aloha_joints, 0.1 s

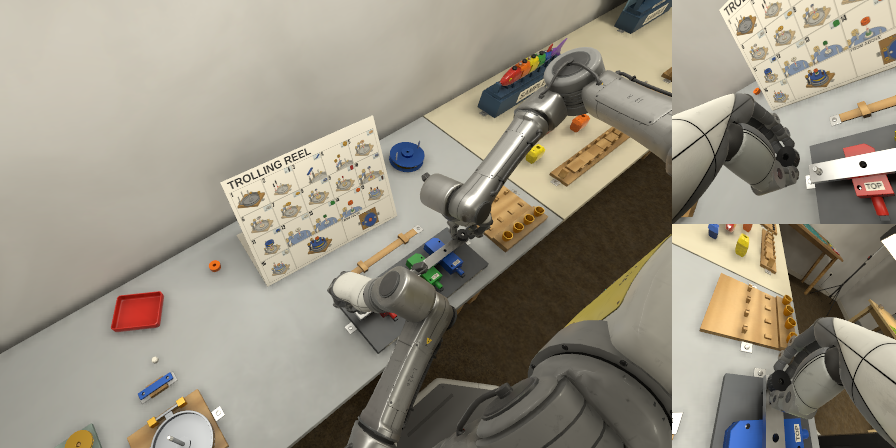R joints 68 40 -101 119 80 -98 -148, 435 -198 77, 0 0 -100, -42 -91 0, 25, tips 15 28 134, 26 69 135, 6 69 135, -12 46 60. L joints 9 29 -53 130 -13 -103 74, 444 164 109, 1 0 -100, -94 -33 -1, 24, tips 15 -29 134, 26 -68 136, 7 -70 135, -12 -47 60. Torso joints 865. Base. Camera 157 421 952, 47 -35 -81, -60 -80 -1
[0.151, 0.498, -0.923, 2.272, -0.232, -1.794, 1.296, 0.23, 0.015, -0.029, 0.134, 0.026, -0.068, 0.136, 0.007, -0.070, 0.135, -0.012, -0.047, 0.060, 1.195, 0.701, -1.760, 2.080, 1.404, -1.708, -2.580, 0.24, 0.015, 0.028, 0.134, 0.026, 0.069, 0.135, 0.006, 0.069, 0.135, -0.012, 0.046, 0.060, 0.865, 0.000, 0.000, 0.000]

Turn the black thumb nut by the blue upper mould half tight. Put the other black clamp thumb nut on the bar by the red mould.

[0.154, 0.443, -0.974, 2.234, -0.283, -1.818, 1.327, 0.08, 0.015, -0.050, 0.128, 0.024, -0.057, 0.133, 0.006, -0.060, 0.132, -0.011, -0.046, 0.061, 1.195, 0.701, -1.760, 2.079, 1.403, -1.708, -2.580, 0.09, 0.015, 0.044, 0.130, 0.025, 0.063, 0.133, 0.007, 0.062, 0.133, -0.012, 0.046, 0.060, 0.865, 0.000, 0.000, 0.000]
